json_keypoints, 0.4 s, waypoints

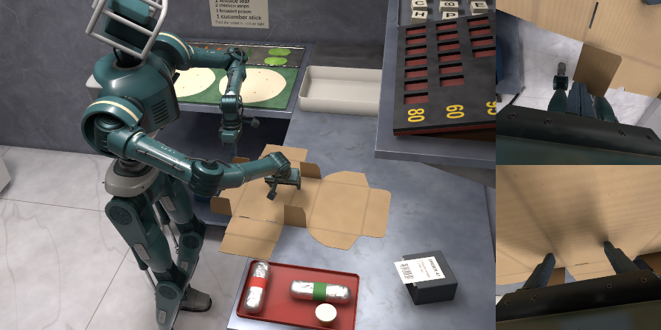R 492 39 897, -1 52 -86, -100 -2 0, 86. L 290 124 930, 2 -15 -99, 0 -99 15, 0. Base. Camera 769 -1355 2128, -22 75 -62, 97 23 -6
{"right": {"points": [493.2, -22.6, 1000.0, 544.9, 40.5, 897.1, 438.7, 38.4, 897.3]}, "left": {"points": [287.6, 142.0, 1048.6, 290.1, 114.3, 931.4, 290.1, 134.0, 928.5]}, "base": [0.0, 0.0, 0.000]}

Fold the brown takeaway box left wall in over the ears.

{"right": {"points": [511.5, -22.5, 995.5, 561.9, 41.2, 892.4, 455.6, 36.7, 892.5]}, "left": {"points": [293.2, 140.8, 1049.7, 295.5, 110.5, 932.9, 295.7, 135.3, 929.2]}}
